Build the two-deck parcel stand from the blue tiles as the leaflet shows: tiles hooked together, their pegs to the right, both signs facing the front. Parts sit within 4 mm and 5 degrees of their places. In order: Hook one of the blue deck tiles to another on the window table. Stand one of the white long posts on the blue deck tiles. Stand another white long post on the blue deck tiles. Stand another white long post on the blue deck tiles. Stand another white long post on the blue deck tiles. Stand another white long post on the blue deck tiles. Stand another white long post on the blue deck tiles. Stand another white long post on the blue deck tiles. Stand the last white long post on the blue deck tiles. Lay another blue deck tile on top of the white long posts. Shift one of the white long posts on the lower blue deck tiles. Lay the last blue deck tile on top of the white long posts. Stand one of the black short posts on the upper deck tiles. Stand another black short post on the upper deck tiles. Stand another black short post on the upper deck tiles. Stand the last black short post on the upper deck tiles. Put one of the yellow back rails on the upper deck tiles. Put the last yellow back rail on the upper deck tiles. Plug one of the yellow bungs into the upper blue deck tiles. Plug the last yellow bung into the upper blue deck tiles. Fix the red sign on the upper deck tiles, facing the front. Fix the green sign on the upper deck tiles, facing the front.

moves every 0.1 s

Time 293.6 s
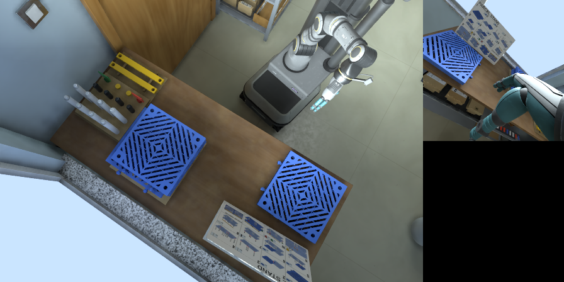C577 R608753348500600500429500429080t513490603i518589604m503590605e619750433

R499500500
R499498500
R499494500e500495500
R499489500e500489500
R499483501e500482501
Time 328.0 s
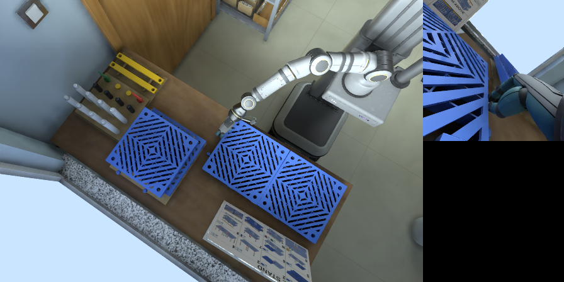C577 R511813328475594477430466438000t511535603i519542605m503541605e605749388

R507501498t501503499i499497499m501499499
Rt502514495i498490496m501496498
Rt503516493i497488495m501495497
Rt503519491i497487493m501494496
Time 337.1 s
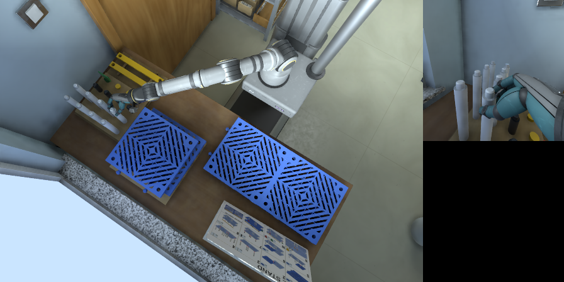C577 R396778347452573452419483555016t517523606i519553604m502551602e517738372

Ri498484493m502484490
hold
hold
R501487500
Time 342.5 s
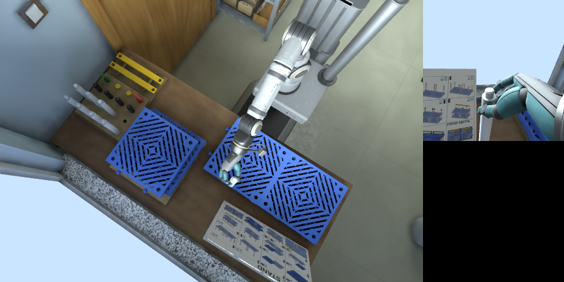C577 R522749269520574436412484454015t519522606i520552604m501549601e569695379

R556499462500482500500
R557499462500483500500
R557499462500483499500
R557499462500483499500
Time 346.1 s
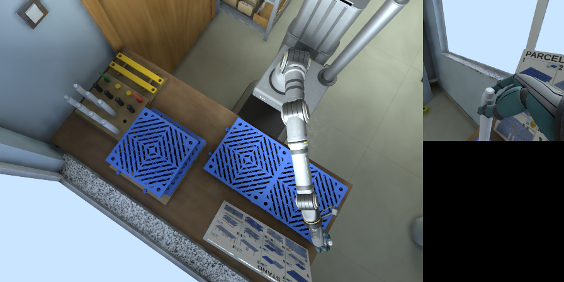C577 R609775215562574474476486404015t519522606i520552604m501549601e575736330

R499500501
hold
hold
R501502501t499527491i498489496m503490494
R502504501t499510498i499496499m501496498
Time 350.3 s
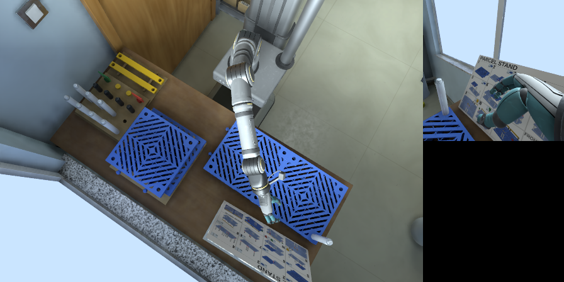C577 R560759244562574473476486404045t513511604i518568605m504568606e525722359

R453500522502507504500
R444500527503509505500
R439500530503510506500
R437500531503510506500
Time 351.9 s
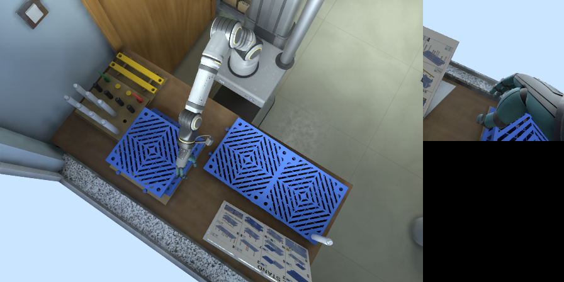C577 R477761283523590464436486424045t513511604i518568605m504568606e512702389

R441500536505512506500
R442501538506512506500
R444501540506512505500
R445501541506512505500
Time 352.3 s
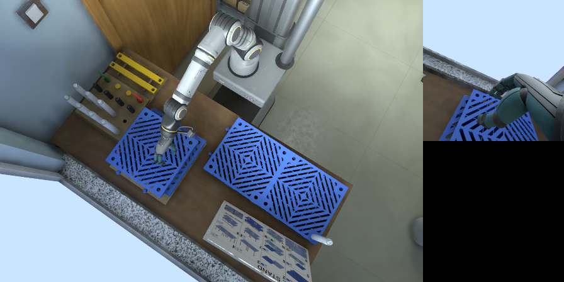C577 R456761295512594467427486433045t513511604i518568605m504568606e511701392

R445501542506512505500
R445501542506512505500
R445501543506512505500
R446501543506512504500
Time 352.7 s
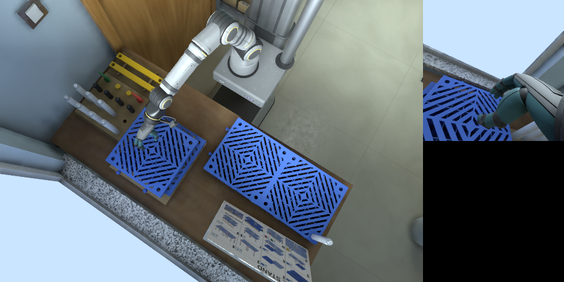C577 R437762310502596473419486443045t513511604i518568605m504568606e509702393

R447501544506511504500
R447501544506511503500
R447501545506510503500
R447501544507510503500
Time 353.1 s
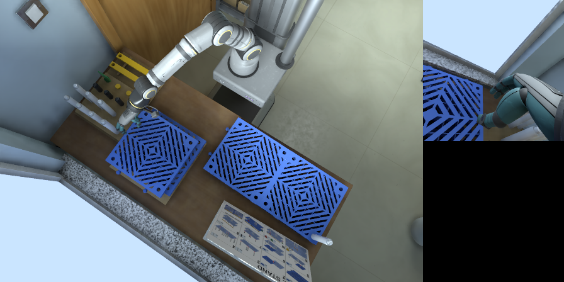C577 R418762325495598480413486453045t513511604i518568605m504568606e504704394

R447501544506510503500
R447501544506511503500
R448502545506511503500
R448502544506510503500
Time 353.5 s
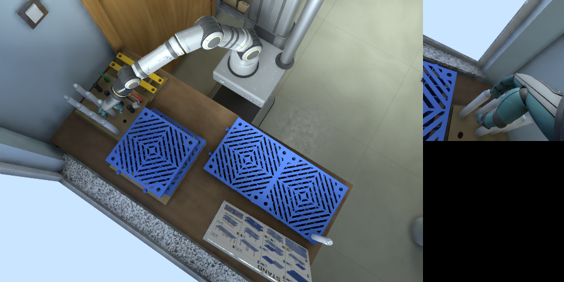C577 R399763340490599488408487463045t513511604i518568605m504568606e496710393

R452503541506509502500
R457506536505508502500
R471514525503506502500
R483521514
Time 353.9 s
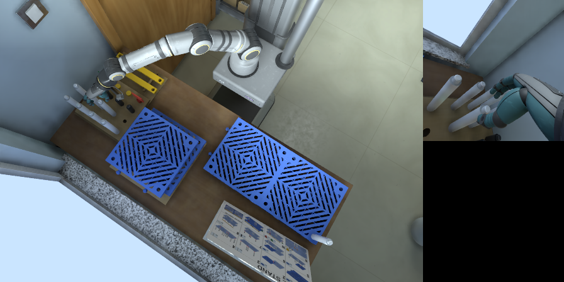C577 R384765353488599495405487472045t513511604i518568605m504568606e487720393

R493518506
hold
hold
hold
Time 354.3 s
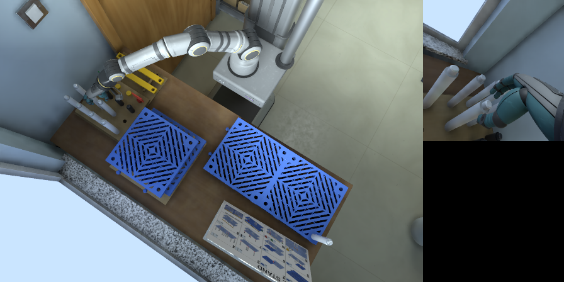C577 R382770355487599495405486473045t513511604i518568605m504568606e486721394

hold
hold
hold
R501500498
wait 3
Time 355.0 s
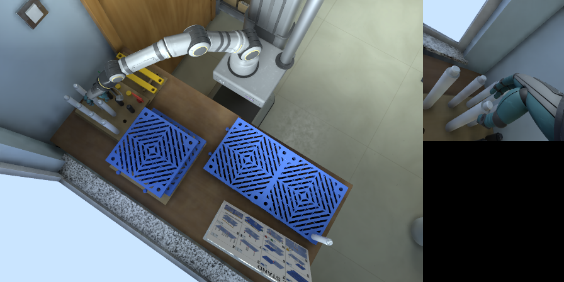C577 R382770354487599495405486473045t513511604i518568605m504568606e486721393

hold
R500505500t500506500i500494500m500494500
R500511501t500511500i500489500m500488500
R500516501t500512500i500488500m500487499
R500515501t500511500i500488500m500488499
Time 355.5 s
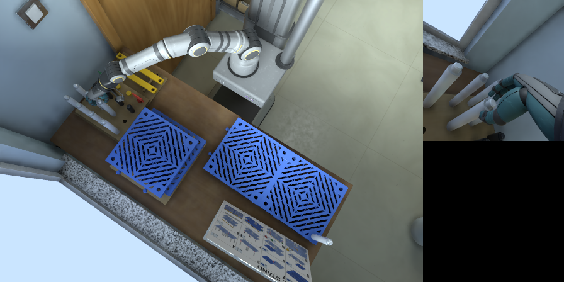C577 R382773354487599495405486473027t513519605i518559605m504559606e486722393

R500510500t500506500i500495500m500494500
Rt500498500m499500500
Rt501512496i499492497m500497498
Rt503526490i499484494m500492496
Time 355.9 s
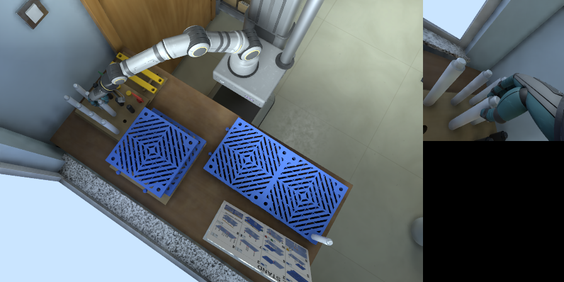C577 R382775354487599495405486473020t513522604i518554605m503555605e486722393

Rt504536482i499478490m501488494
Rt503528488i499483493m501490496
Rt502524491i499484494
R500497500
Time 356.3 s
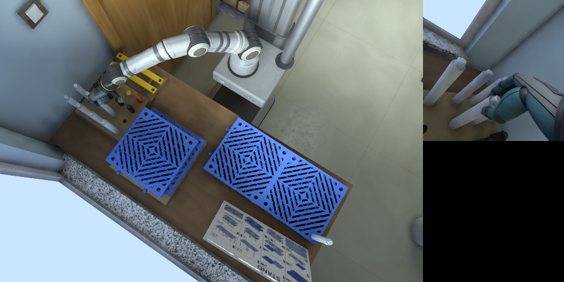C577 R382775354487599495405486473017t513525604i517554605m503554605e486722393

R500486500t502523491m500491497
R500472500t501522492i500485495
R501453500t501521492i500486495
R503441498t501519493m501492497
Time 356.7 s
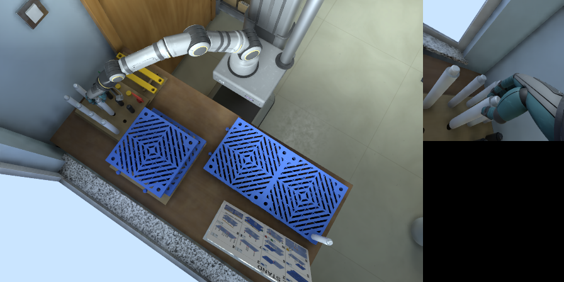C577 R382768355487599495405486473017t513524604i518554605m503554605e486721393

R511440493501498500500t501518494i499488496
R522449486501495500500m501493497
R538467477501491500500
R550481470500488500500
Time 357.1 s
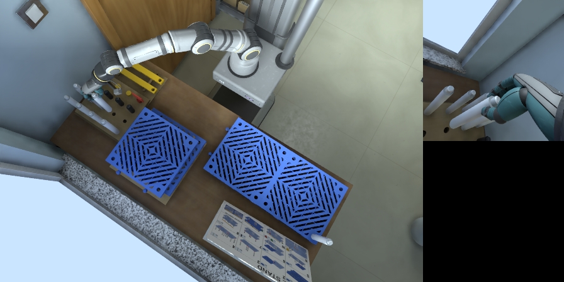C577 R387751352487599496406486469017t513524604i517554605m503554605e491715393

R558492466500486500500e539462509
R560497465500485499500t501522492i500486495m501492497
R561499464500485499500t501526490i499483494m501490497
R561500463501485499500t502529488i499481493m501489496
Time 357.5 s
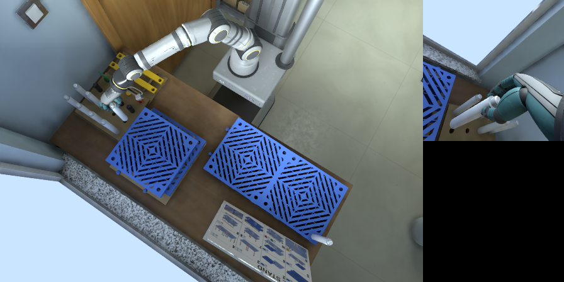C577 R406748341487599494412486454017t513524604i518553605m504554605e504703397

R561500463501485499500i499482493
R560500464501484499500t503528488
R560500464500484499500t502526489i499484493m500490495
R560500463500484499500t502524490i498486494m500491496
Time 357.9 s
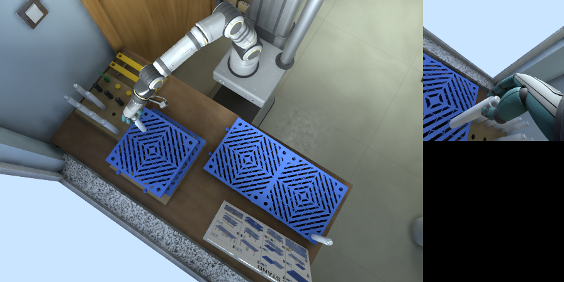C577 R430748326489599492423486437016t513524604i519553605m504554605e514698398

R560500463500484499500t502523491i498487495
R560499463500484499500t502522492
R560499464500484499500t502520493i499488496m500492497
R560499464501484499500t502519494i500489496m500493497
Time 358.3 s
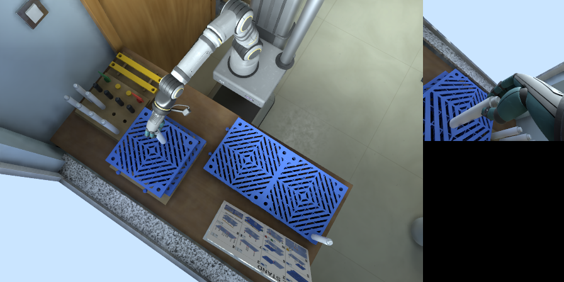C577 R449748315491599490435487425017t513524604i518553605m504554605e521696399

R560500464501483499500t501516495i500490497
R559500464500483499500t501517495
R559500464500483499500t501516495i499491497m501494498
R560500463500484500500t501517495i499490497
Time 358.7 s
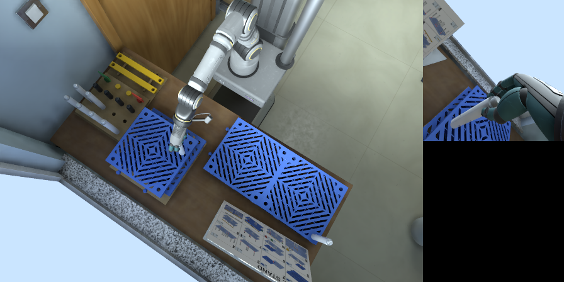C577 R473748302494599489453487413017t513523604i518553605m503554605e524695398

R560500463500484500500t501518494
R560500464500484500500t501519493i499489496m500493497
R560499464500484499500
R559499464500484499500
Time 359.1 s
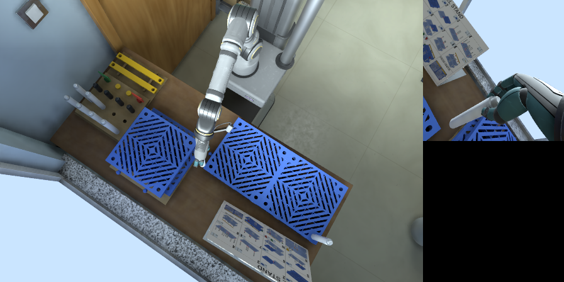C577 R494748289495599489471488405017t513523604i518553605m503554605e525696394

R560499463500484499500t502520493i499488496m501492497
R559500464500484500500t502522492i499487495
R560500464500484500500t502521493i499488496
R559500464500484500500
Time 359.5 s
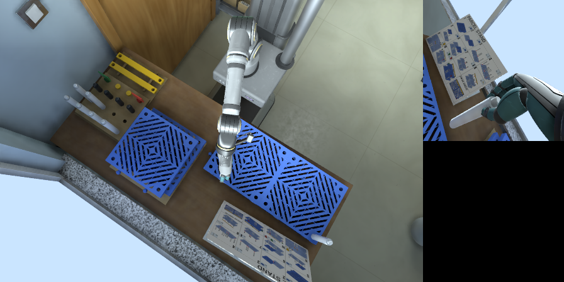C577 R515748277498599489489489401017t513523604i517553605m504554605e525699386

R560500464500484499500
R560499464500484499500t502522492i500487495
R560500464499485499500t502525491i500485494m500491496
R559501464499485500500t503527489i499484493m500490495
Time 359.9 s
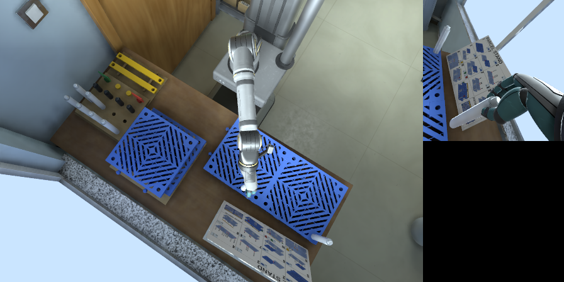C577 R534748266500599489506489401017t513523604i518553605m504554605e526706373

R557508465499486499500t503528488i499483493
R554517467500487499500t503527489i499484494m501490496
R543533473500490499500
R532545480499492500500
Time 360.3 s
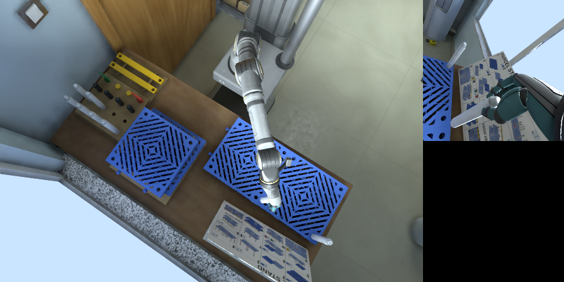C577 R556753253503599490524490403016t513524604i519552605m503554605e533720359

R517546489
R507539495t503525490i498485494
R501524499
Rt502517494i498490496m500493497
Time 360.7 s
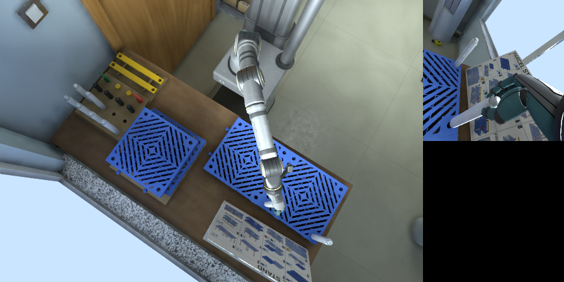C577 R561768250503599489527489404017t513524604i518553605m504554605e534724356

R499502501t502516495i499491497
hold
Rt501517495
Rt501518495i499490497
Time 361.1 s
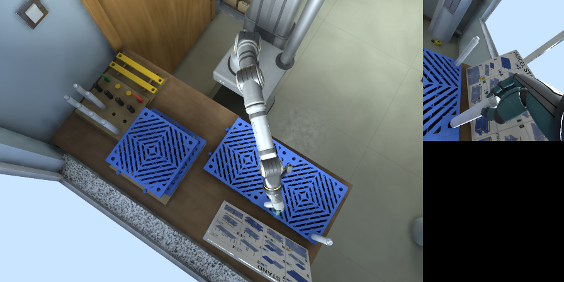C577 R561768250503599489527489404017t513523604i518553605m503554605e534724357

Rt501519494i499489497
Rt502520493i499489496
R498498502
Rt501519494
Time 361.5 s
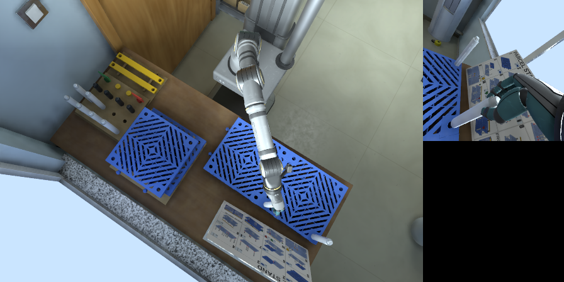C577 R561768250503599489527489404017t513523604i518553605m503554605e534724357

hold
hold
hold
R500502502
